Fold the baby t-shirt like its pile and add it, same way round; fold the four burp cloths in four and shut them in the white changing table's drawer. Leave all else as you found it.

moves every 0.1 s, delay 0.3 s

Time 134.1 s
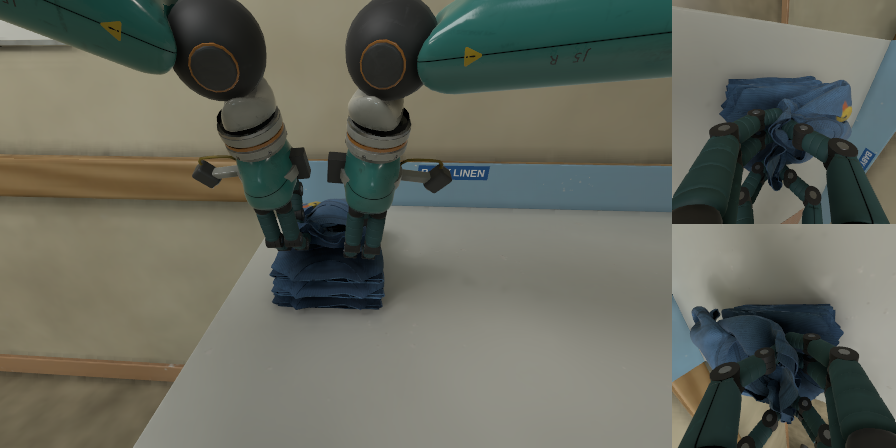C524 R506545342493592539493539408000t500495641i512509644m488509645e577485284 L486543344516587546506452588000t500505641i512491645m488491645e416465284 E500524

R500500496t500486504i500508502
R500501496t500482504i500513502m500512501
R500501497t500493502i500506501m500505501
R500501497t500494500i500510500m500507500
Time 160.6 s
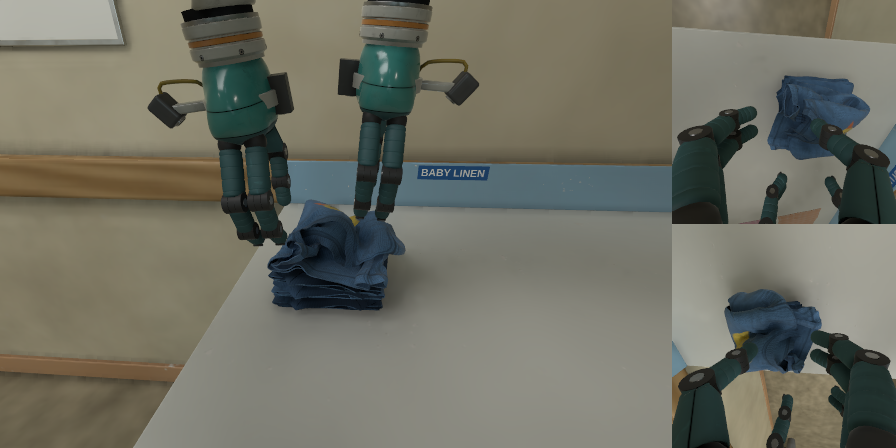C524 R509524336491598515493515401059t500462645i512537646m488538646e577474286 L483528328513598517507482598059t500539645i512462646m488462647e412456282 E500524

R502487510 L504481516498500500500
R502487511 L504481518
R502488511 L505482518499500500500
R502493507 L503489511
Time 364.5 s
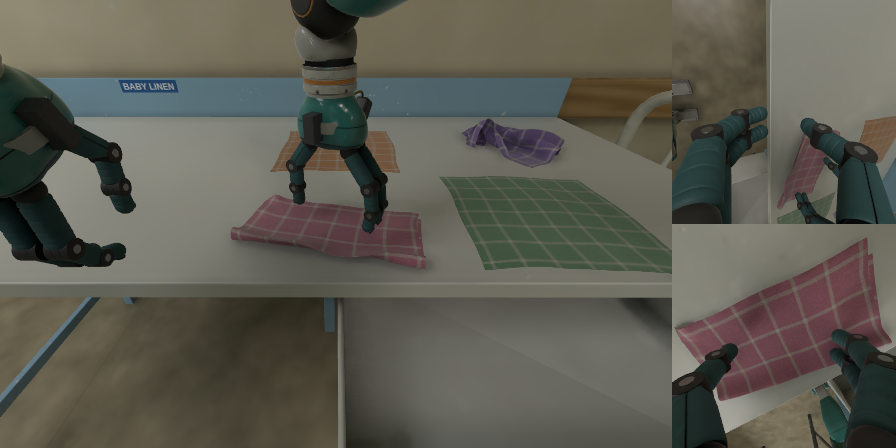C534 R498553342500600500586500449104t500439646i512560647m488560647e543472287 L445540312500592539500461592036t500527646i512474647m488474647e394437268 E500534

R501501500500487500500
R500505500499492500500
R500509501500497500500
R499511501
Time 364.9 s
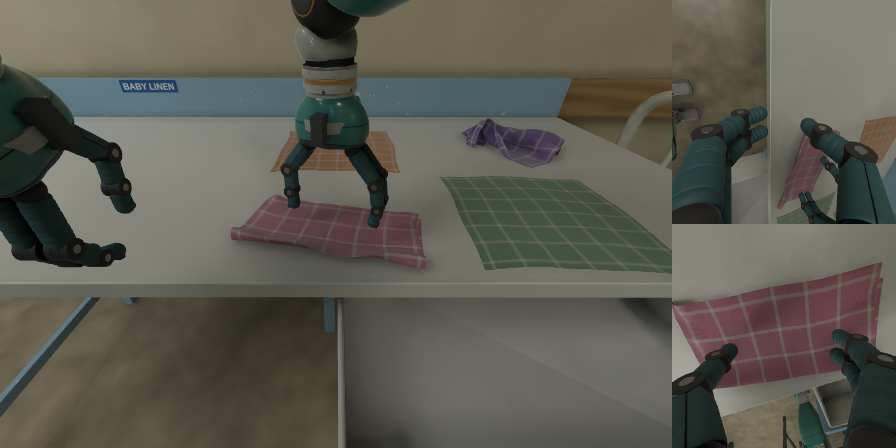C534 R498553342500600500595500469104t500439646i512560647m488560647e544472287 L445540312500592539500461592036t500527646i512474647m488474647e394437268 E500534

R499511502500500500500
R499509501
R500507501
R500503501
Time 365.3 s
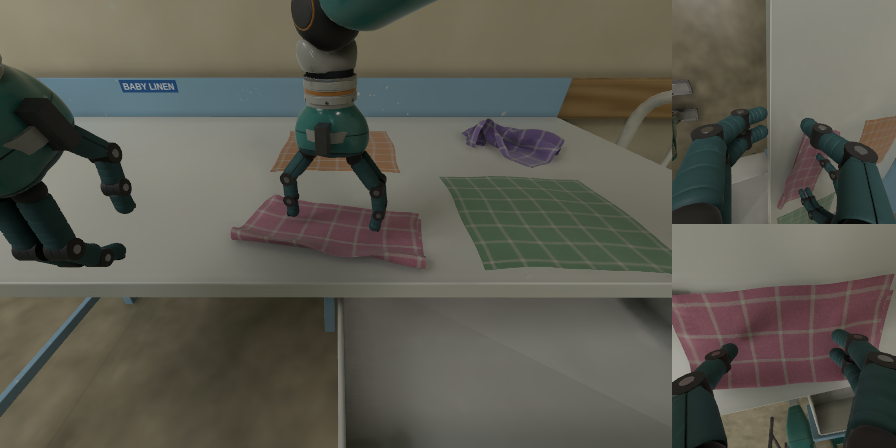C534 R498557342500600500597500476104t500439646i512560647m488560647e543475286 L445540312500592539500461592036t500527646i512474647m488474647e394437268 E500534

hold
hold
hold
R500501500500500498500
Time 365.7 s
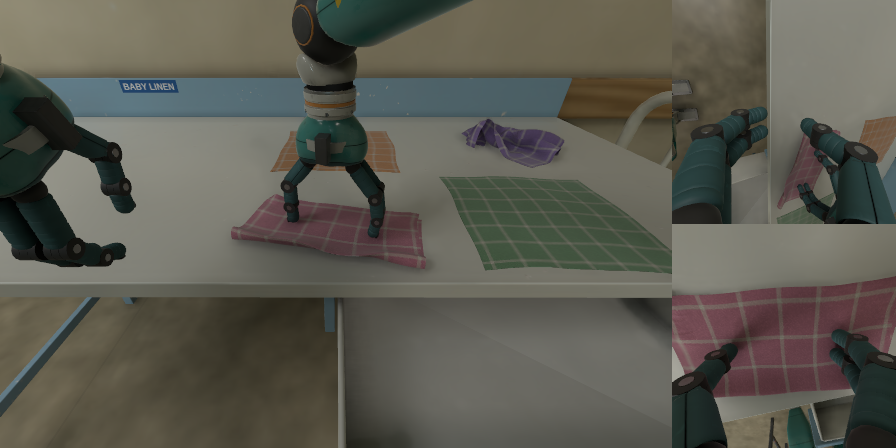C534 R497559343500600500597500476104t500438646i512560647m488560647e540478286 L445540312500592539500461592036t500527646i512474647m488474647e394437268 E500534

R500501500499501497500
R500502500499507498500t500501500
R500502499500514499500
R501502500500518499500
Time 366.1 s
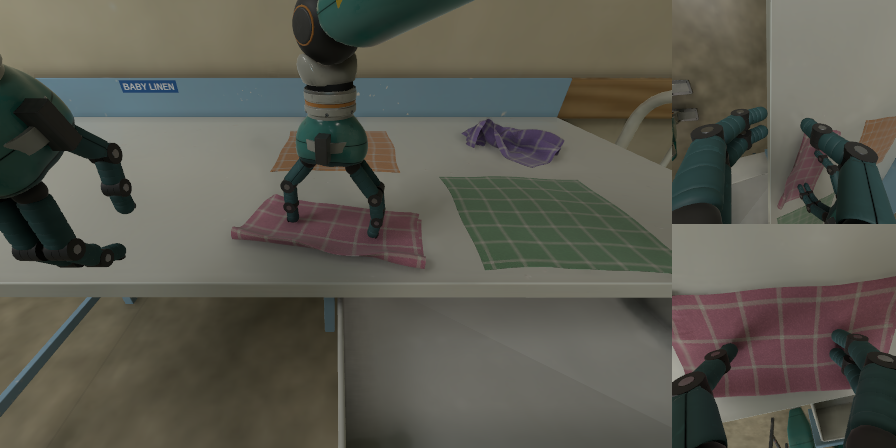C534 R497559343500600500597500476105t500438646i512560647m488560647e540478286 L445540312500592539500461592036t500527646i512474647m488474647e394437268 E500534

R501502500500518498500
R501502500500518498500
R501502500500518498500t500502500
R501502499500518499500
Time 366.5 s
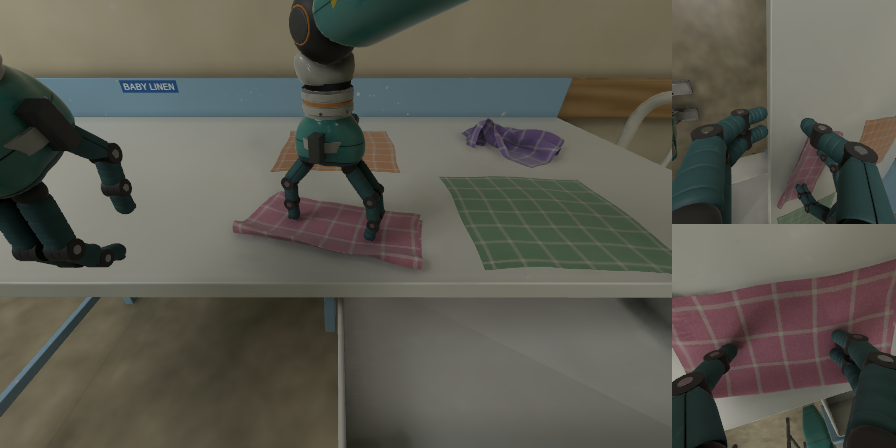C534 R497559343500600500592500460105t500438645i512560647m488560647e538478285 L445540312500592539500461592036t500527646i512474647m488474647e394437268 E500534

R502502499499519499500
R502501500499519499500t500502501
R501502499500518499500
R502502499500518499500
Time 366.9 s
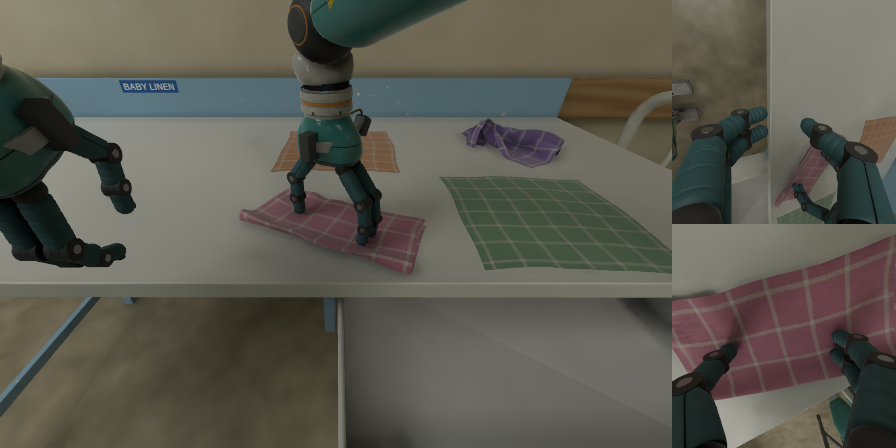C534 R497559343500600500579500438105t500438645i512560647m488560647e538478285 L445540312500592539500461592036t500527646i512474647m488474647e394437268 E500534

R502502499499519499500
R501502498499519499500
R501502498499518499500
R502502498499518499500
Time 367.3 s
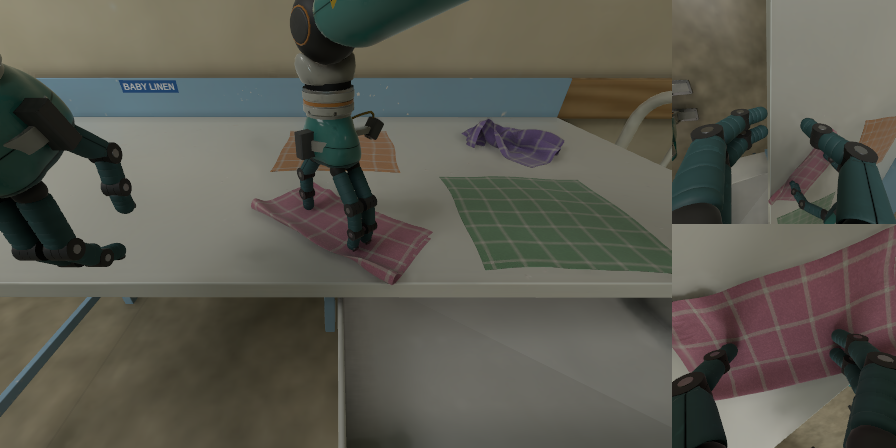C534 R497559343500600500559500419104t500439645i512560647m488560647e538478285 L445540312500592539500461592036t500527646i512474647m488474647e394437268 E500534

R502502497499518499500
R502502497499519499500
R502502498499519499500e498497500
R502502498499518499500
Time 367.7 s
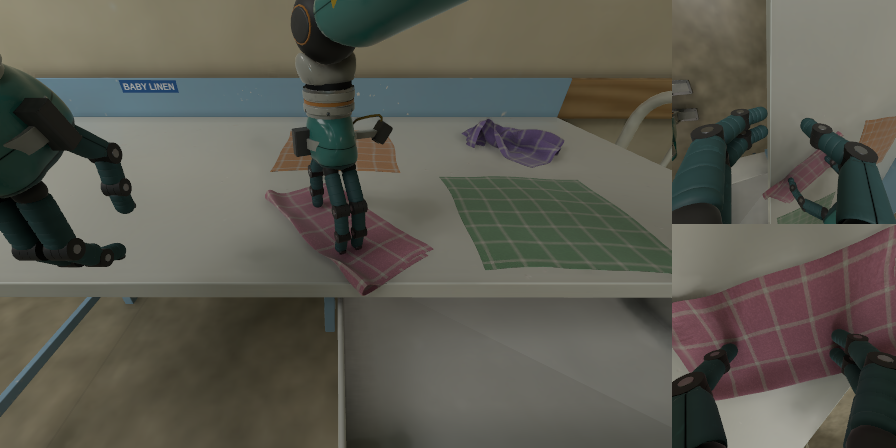C534 R497559343500600499536499407104t500439645i512560647m488560647e538478285 L445540312500592539500461592036t500527646i512474647m488474647e394437268 E500534

R502502498499517499500
R502502498499511500500
Rt500502501
hold
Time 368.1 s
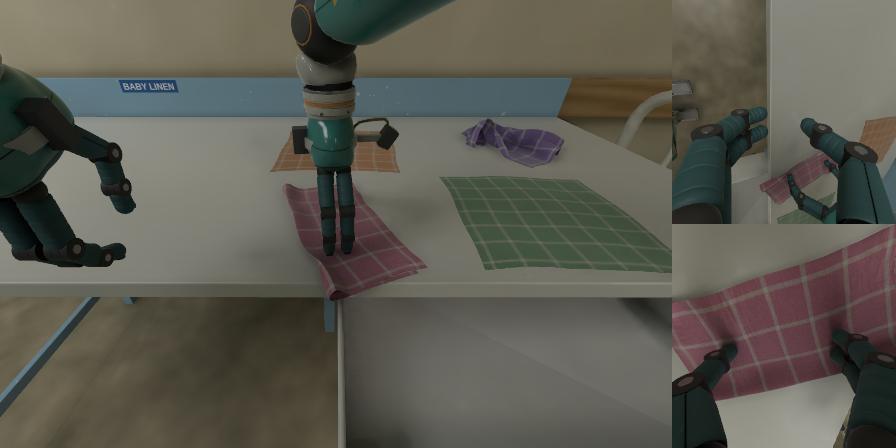C534 R497559342500600499510499400104t500439645i512560647m488560647e539476285 L445540312500592539500461592036t500527646i512474647m488474647e394437268 E500534

hold
R501502499499506499500
R501502499499511499500
R501502498499513500500
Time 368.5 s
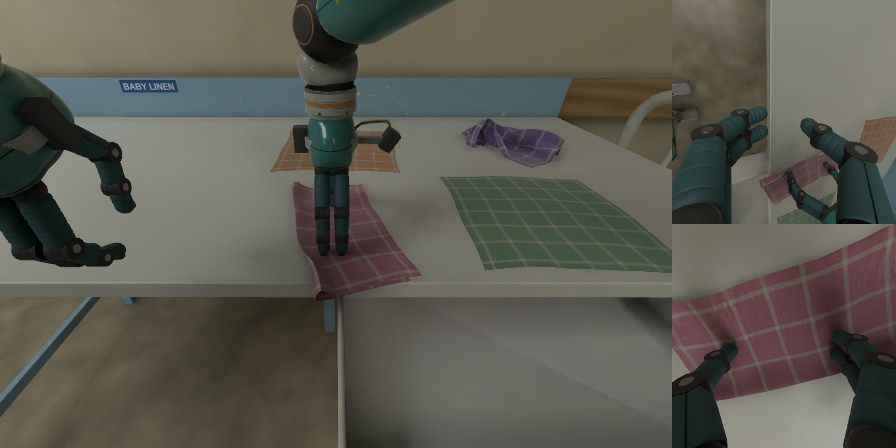C534 R497559342499600499500499400104t500439646i512560647m488560647e540476286 L445540312500592539500461592036t500527646i512474647m488474647e394437268 E500534

R501502498499514500500t500502500
R501502499499514500500
R500502499499512500500
R501502499499508500500t500501500
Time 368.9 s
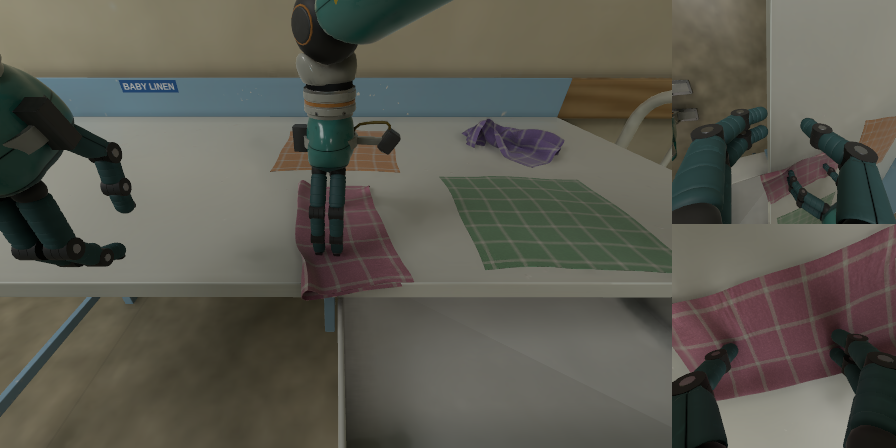C534 R498559342500600499488499401104t500439646i512560647m488560647e540476286 L445540312500592539500461592036t500527646i512474647m488474647e394437268 E500534

hold
R501502499
hold
R500501499t500504500i500496500m500496500
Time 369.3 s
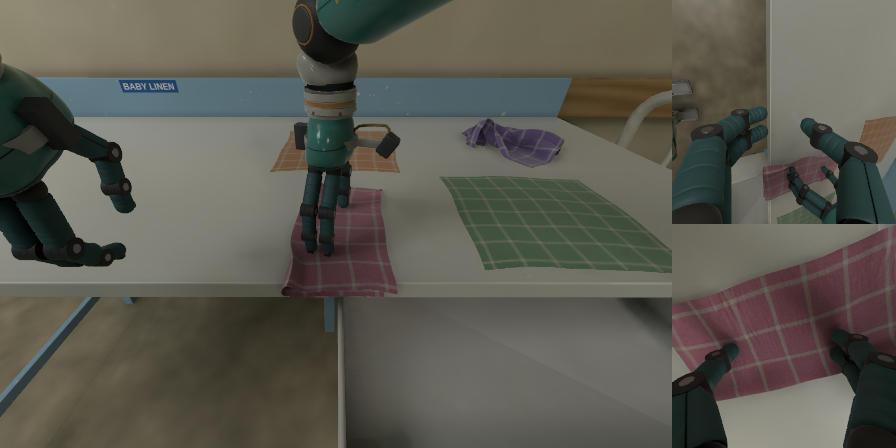C534 R497559342499600499472499404103t500440646i512560647m488560647e540475286 L445540312500592539500461592036t500527646i512474647m488474647e394437268 E500534

R501495499
R501488499i500496500m500495500
R500484500t500502500m500498500
R500485499t500507501i500495501m500495501
R504489494502498500500t500502500i500497500m500497500
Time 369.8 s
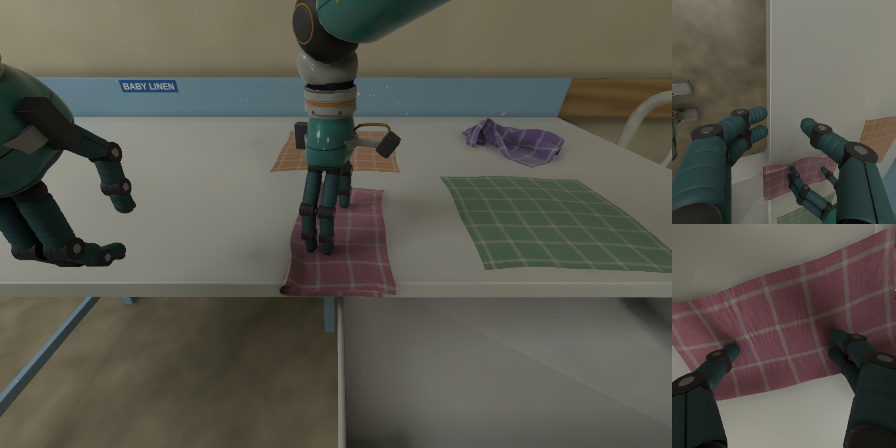C534 R498559342500600499471499404098t500442646i512557647m488558647e540475286 L445540312500592539500461592036t500527646i512474647m488474647e394437268 E500534

R509493488505495501500t500502500i500496500m500496500
R512494485507494501500t500501499i500497499m500497499
R512494484507494501500i500496500m500496500 L502501500501500500500
R512493484507494501500t500503500i500496500m500496500 L509503499502500499500
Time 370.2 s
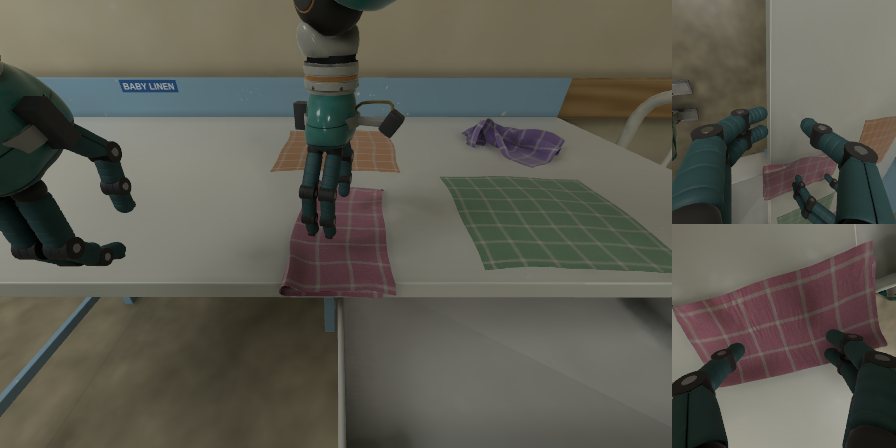C534 R498552341500600500472500404089t500447646i512553647m488553647e545468287 L445540312500592539500461592036t500527646i512474647m488474647e394437268 E500534

R512493483507494501500t500503500i500495500m500495500 L517505498504500499500
R512493483507494501500t500503500i500495500m500495500 L522505498505500498500e513509512
R512493483506494501500t500503500i500495500m500495500 L524505497505500498500
R510494483506494501500t500503500i500496500m500495500 L525505497505499498500
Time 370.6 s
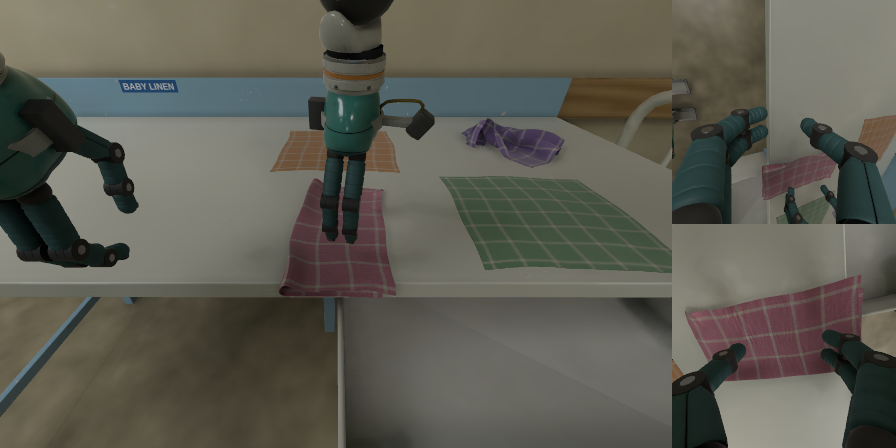C534 R503549335497599511481511402084t500449645i512549647m488549647e558456289 L447541312501592540500460592036t500527646i512474647m488474647e394438269 E500534

R508497483507494501500t500507500i500495500m500495500 L526507497505499498500
R506497485507494501500t500503500i500496500m500496500 L527506498505500498500e520513515
R504498485507495501500t500507500i500495500m500495500 L527505498505500498500
R502500484509497500500i500495500m500495500 L527506498505500498500
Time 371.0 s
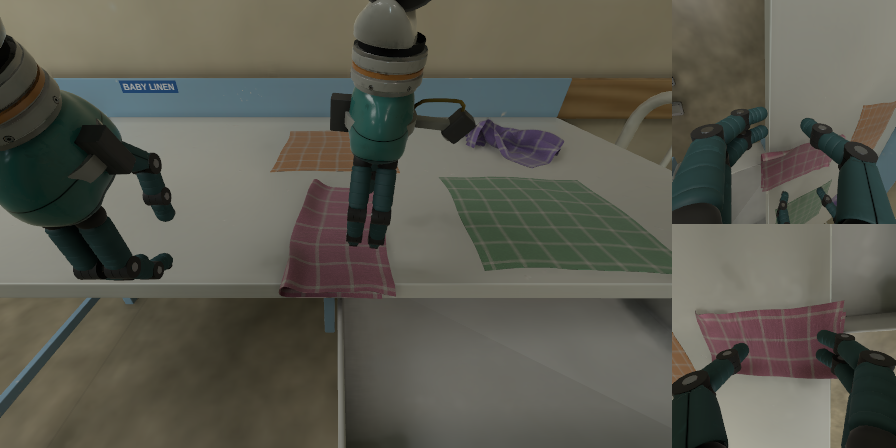C534 R508546327494597522490521403074t500452645i512543647m488543647e566446287 L457543311502588547498453588036t500527646i512474647m488474647e400443274 E500534

R501503484512500500500t500505500i500495500m500495500 L526507497505500499500t500499500i500501500
R500506483513501500500t500505500i500495500m500496500 L525506498505500499500e523514512
R499508483513501500500t500505500i500495500m500495500 L523507498505500498500e522513510
R499509485513501500500t500505500i500495500m500495500 L521507498505500498500
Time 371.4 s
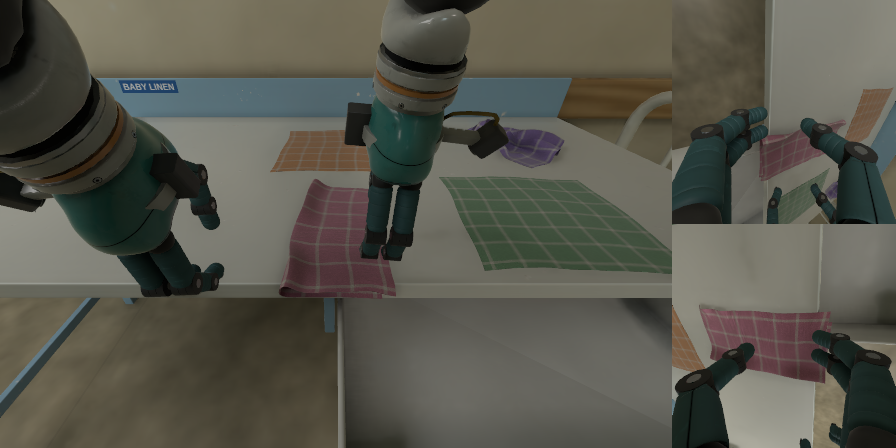C534 R510545321491594533496533406062t500459645i512538647m488538647e569441285 L469546310505584553497447585036t500527646i512474647m488474647e408449281 E500534

R498509486514501500500t500505500i500495500m500495500 L519507498505500498500
R499510489514501500500t500505500i500496500m500495500e489522506 L516508499505500498500
R499509492513501500500t500505500i500496500m500496500e487521505 L512509499504500498500
R499509495508501500500t500502500i500498500m500498500e491517503 L510508499503500499500
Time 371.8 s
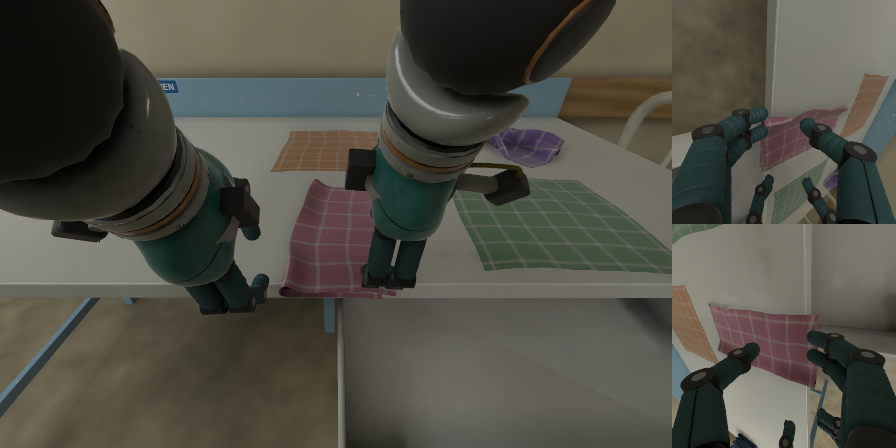C534 R510548314492586550495550414051t500465645i512532647m488533647e567444286 L479549309506580560495441580035t500526646i512475647m488474647e418456285 E500534

R498509498t500505499i500495499m500496499e495511501 L509508500
R498510499t500502500i500498500m500498500e496509501 L508510501
R498510499t500505499i500496499m500496499 L506512502
R498510500t500501500i500499500m500499500 L504512502
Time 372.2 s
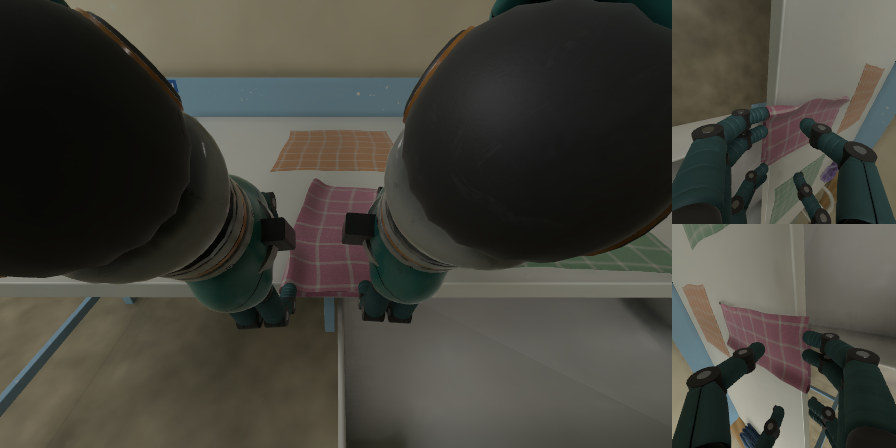C534 R509552310493576564493564424041t500470645i512528647m488528647e563453288 L485552309508576564494436576035t500526646i512475647m488474647e423462287 E500534

R498510500t500504499i500496499m500496499 L503510502
R499510500t500501500i500499500m500499500 L502510501
R500510500t500505499i500496499m500496499 L501510501
R500510501t500498501i500502501m500502501 L501510500e504506501
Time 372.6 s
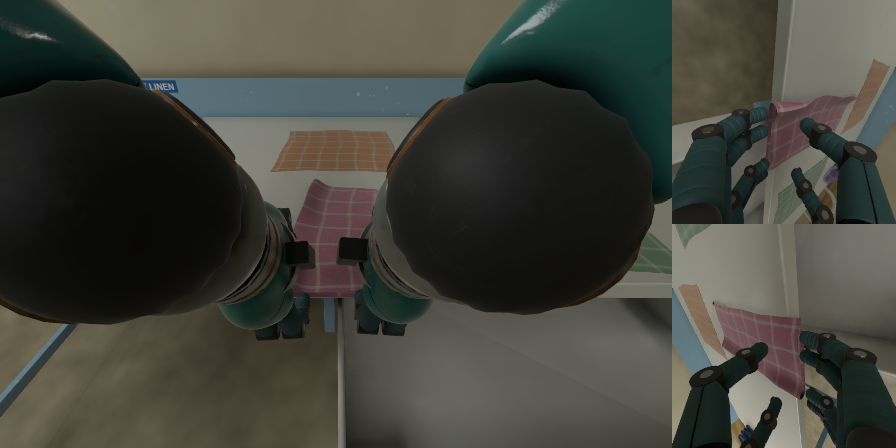C534 R508556310493576564493564424034t500474645i512525646m488525646e561457288 L488556310508576565494436576035t500526646i512475647m488474647e426467288 E500534

R500510501t500498501m500502501 L501510501e505505501
R500509501 L501509501
R499508501 L500507500
Re497502500 L500505500
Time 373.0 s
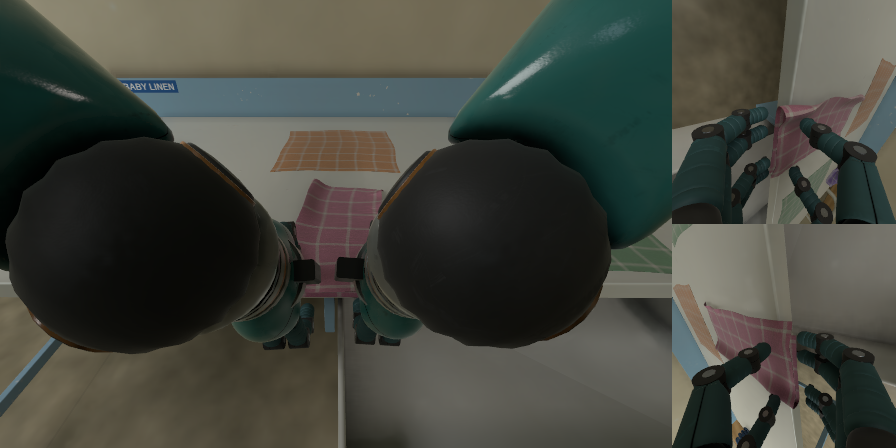C534 R508561310493576565493564424029t500477644i512522646m488523646e561461289 L488561310508576565494436576035t500526646i512475647m488474647e428470288 E500534

hold
hold
hold
hold
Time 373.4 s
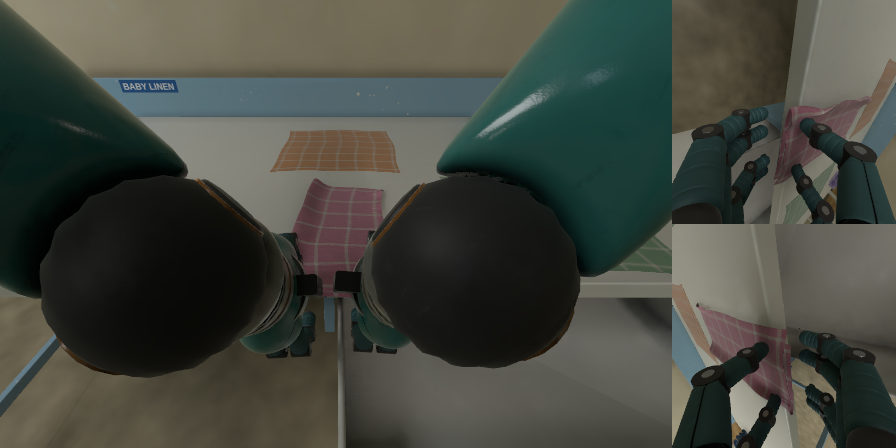C534 R508564310493576565493564424034t500474645i512525647m488525647e560464289 L489564310508576565494436576035t500526646i512475647m488474647e428472288 E500534

Ri500499500m500499500 L500499500t500499500i500501500m500501500
R501499501t500504499i500497499m500497499 L500498501t500495499i500503499m500504499
R501498502t500503500i500496500m500497500 L500498502t500496500i500503500m500504500
R500498502t500502500i500498500m500498500 L500498502t500498500i500502500m500502500
R500498502t500505499i500496499m500496499 L500498502t500495498i500505499m500504499
R500498501t500504500i500495500m500495500 L500498501t500495500i500505500m500505500
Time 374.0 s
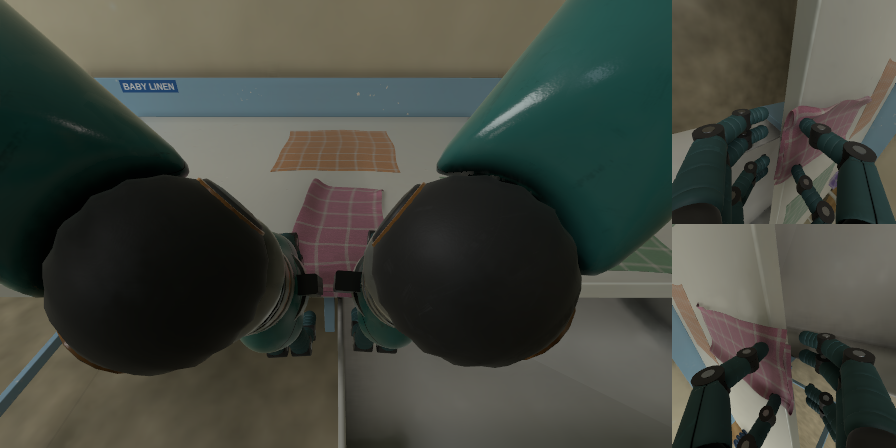C534 R508564310493576564493564424032t500475645i512524647m488524646e560463289 L489564311508576565494436576033t500525645i512476646m488475647e428472288 E500534

R500498501t500504500 L500498501
R500498500t500503501i500496501m500497501 L499498501t500497501i500503501m500504501
R500497500t500504500i500496500m500496500 L499497501t500496500i500504500m500505500
R500496500t500504500i500495500m500495500 L500496500t500495500i500505500m500505500
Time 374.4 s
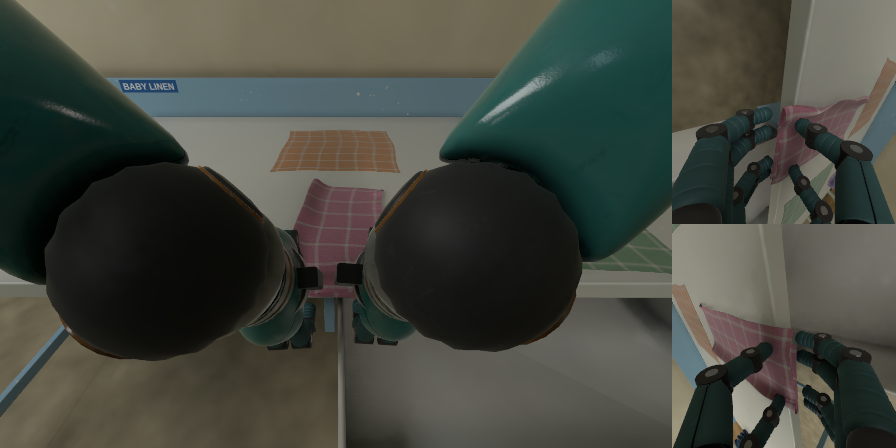C534 R508563311493576564493564424023t500480645i512519646m488520646e560463289 L489563311508576565494436576023t500520644i512480646m488480646e428471288 E500534

R500495501t500505500i500495500m500495500 L500495500t500495500i500505500m500506500
R501494501i500495500m500495500 L500494500499500500500t500496500i500505500m500505500
R501492499497500500500t500504500i500495500m500495500 L500492499497500500500t500495500i500505500m500505500
R500490498495499500500t500504500i500495500m500495500e503483499 L500490498495500500500t500495500i500505500m500506500
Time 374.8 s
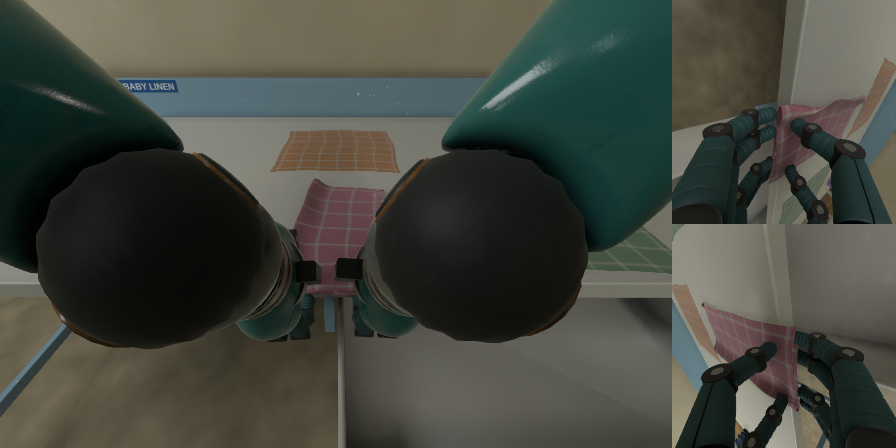C534 R508561311493576564493564424014t500484645i512515647m488515646e561462289 L489561311508576565494436576013t500515645i512485646m488485647e428470288 E500534

R500488497494499500500t500504500i500495500m500495500e503480498 L500488496494500500500t500495500i500505500m500506500
R500487495493500500500t500504500i500495500m500495500 L500487495493501500500t500495500i500505500m500506500
R500486495493500500500t500505500i500494500m500495500 L500486495493501500500t500494500i500506500m500507500e497479499
R500486494493499500500i500493500m500494500 L500486495493501500500t500498499i500507499m500507499
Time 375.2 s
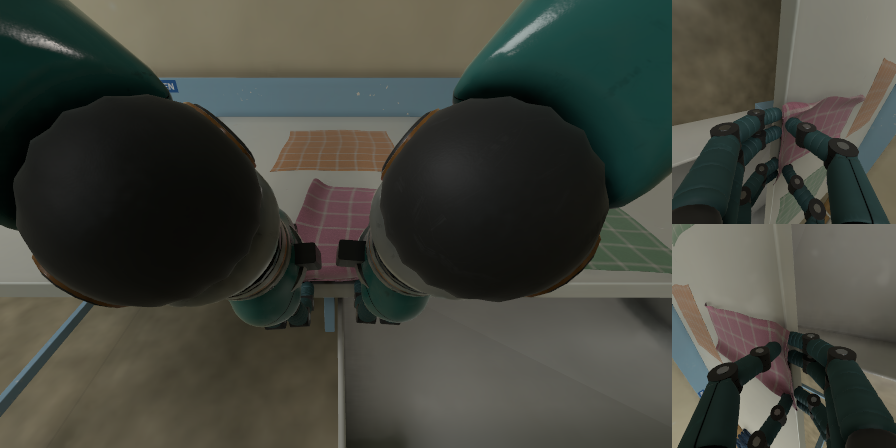C534 R508558311492578562494561421003t500489645i512509647m488509647e562457288 L488558311508578561494439579002t500509645i512490647m488491647e426467288 E500534

R500485493492499500500t500502499i500495499m500495499 L500485493492501500500i500508498
R500484492491500500500t500508497i500492497m500493497 L500484492492501500500t500491496i500507497m500508496
R500484491491500500500t500513494i500489494m500490495e504477494 L500484491492501501500t500486495i500508496m500510495
R500484490491499500500t500516493i500488494m500489495e503477493 L500484490491501501500t500482493i500510495m500512494
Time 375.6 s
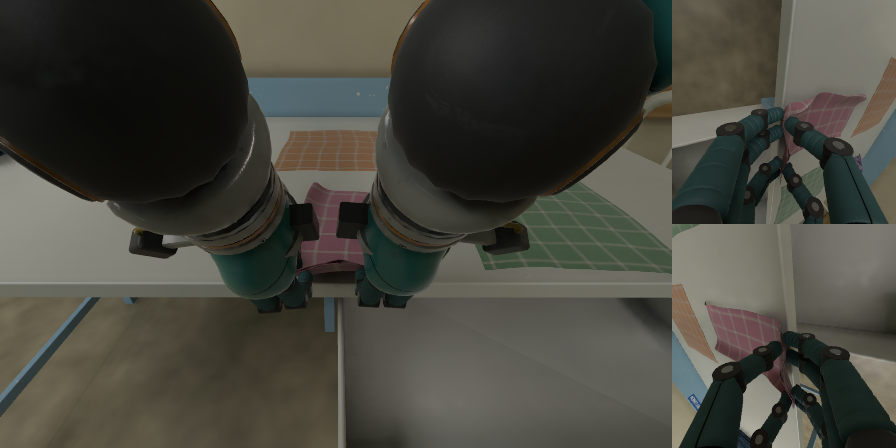C534 R508552308492584553495553415000t500490647i512506649m488507648e564449287 L489552309509584553495447585000t500509647i512492648m488494649e425458287 E500534

R501485492491499500500m500489495e504479493 L499485492491500500500
R500486494491499500500e504482493 L499486494491500500500t500484493
R500489497492500500500e504486495 L499488497492501500500
R500489499493500500500e503487495 L500489499493501500500
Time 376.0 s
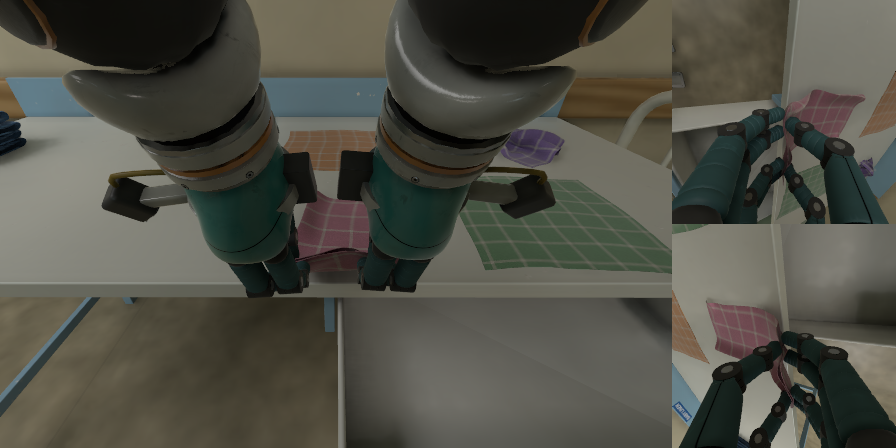C534 R508545304491591542496541409000t500491646i512504648m488505647e567439285 L489545304509590542497458591000t500509647i512493648m488494648e422450286 E500534

R501491499493499500500 L500492499493501501500
R501490501493499500500 L500490501493501501500
R501492504493500500500 L500492504493500500500
R500492507494500500500 L500492508493500500500e498494498
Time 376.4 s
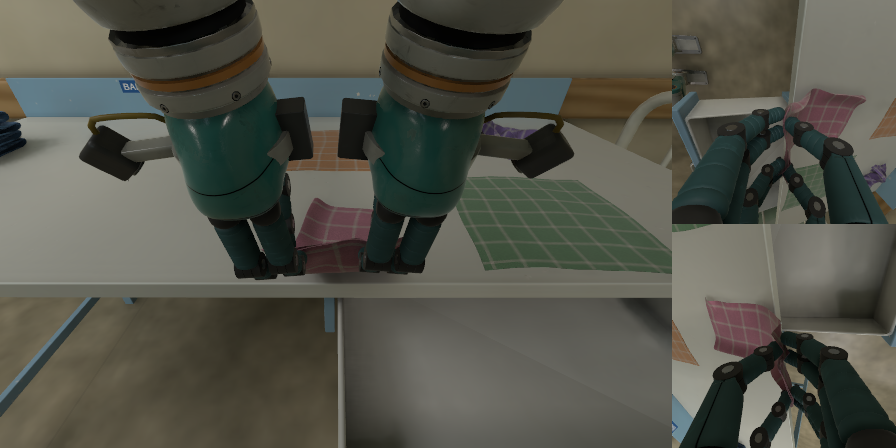C534 R508540302491595530497530405000t500491646i512504648m488505647e568433282 L489540302510595530497470595000t500509647i512493648m488494648e420444284 E500534

R499492513494499500500 L499492513494501500500e499495498
R500492517493499500500 L499492517494501500500
R501493520493500500500 L500493520493500500500
R500493521493500500500 L500493521493500500500
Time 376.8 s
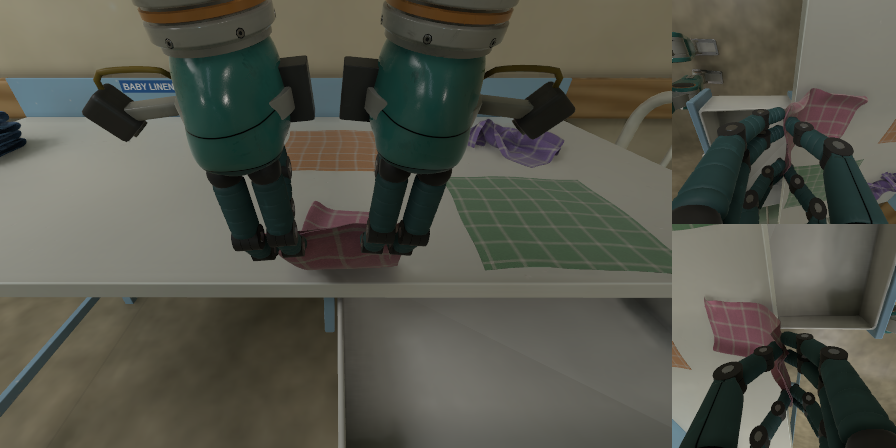C534 R508536304491597521498521402000t500491646i512504648m488505647e570431281 L489536304510597520498480598000t500509647i512493648m488494648e420441283 E500534

R500493519493499500500 L500493520494501500500
R500494516494499500500 L500494517494501500500
R500497509 L500497509
R500499503499500500500
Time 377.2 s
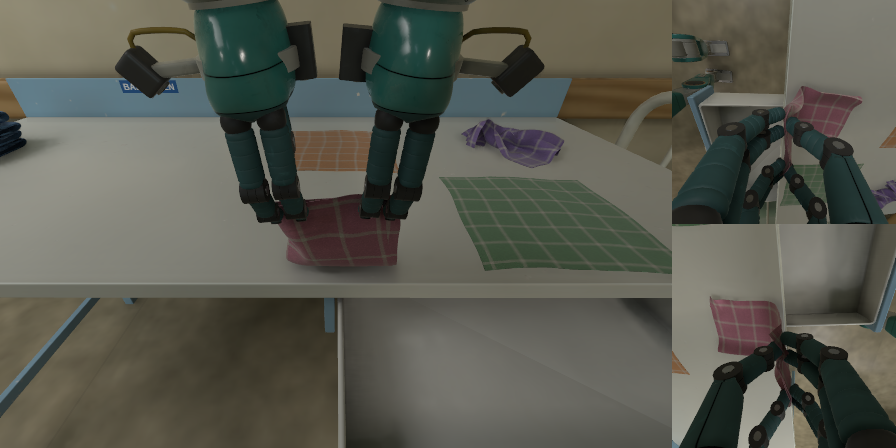C534 R508533312490599511498511401000t500491646i512504648m488505647e573434282 L489533312510599510499490599000t500509647i512493648m488494648e420442283 E500534

L500499500
L500500500500500500500
hold
hold
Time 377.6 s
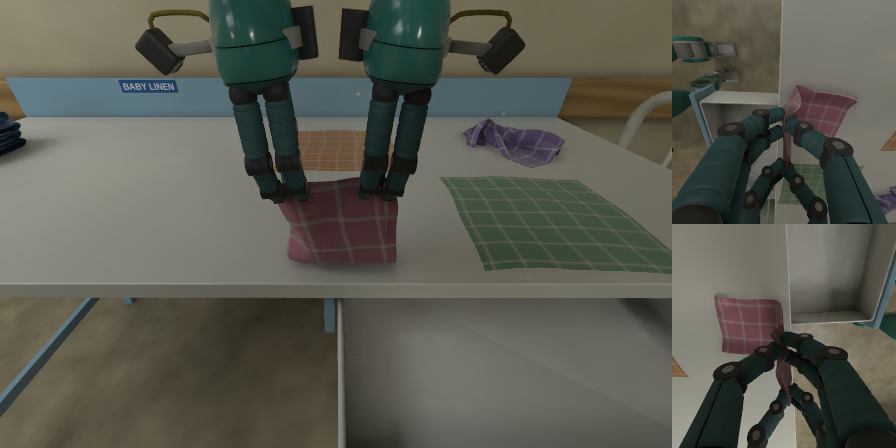C534 R508531316490599505499505400000t500491646i512504648m488505647e573437283 L489531316510599505500495600000t500509647i512493648m488494648e421444284 E500534

hold
hold
R501502506499500500500 L501501508499500500500
R502504513498499500500 L502504517
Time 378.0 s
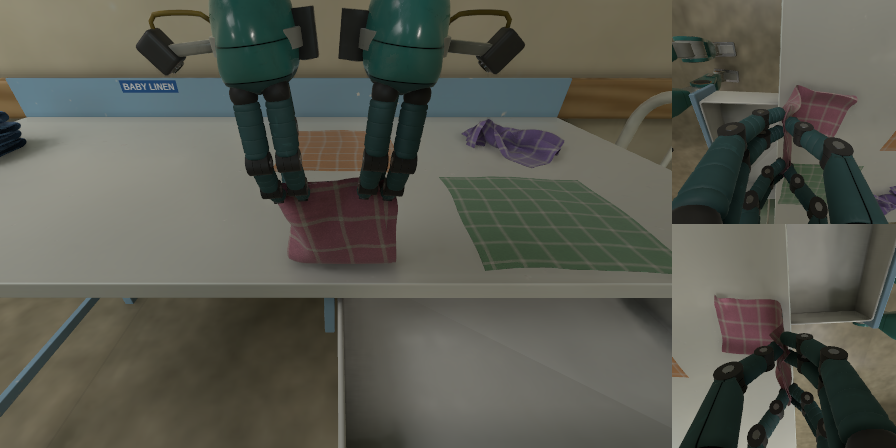C534 R508531316490599505499505400000t500492646i512504648m488505647e573437283 L489531316510599505500495600000t500509647i512493648m488494648e421444284 E500534

R503505517498499500500 L503506521498500500500
R504505517498500501500 L504505521497501500500
R503505517498500501500 L504505521498501500500
R503506517498500500500 L503507520498500500500
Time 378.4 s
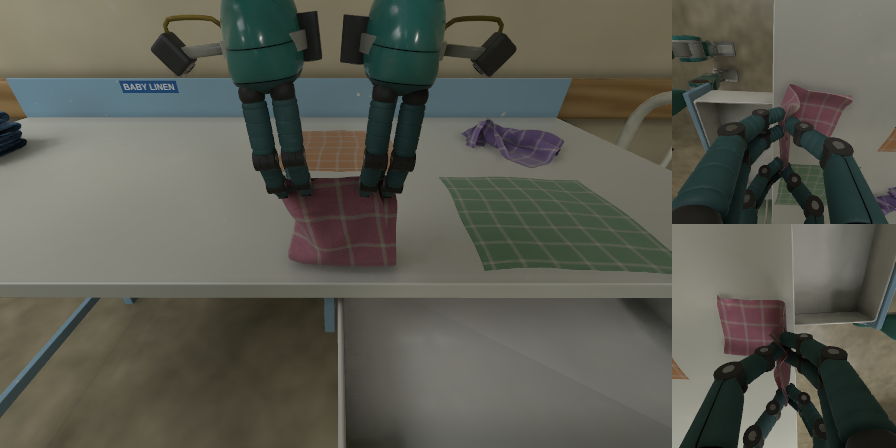C534 R509532320490599503500503400000t500492646i512504647m488505647e572440284 L489532321510599503500497600000t500509647i512493648m488494648e422446285 E500534

R504509517 L503509520
R504511517 L503511519
R503514517 L504514518
R503515518 L504516518
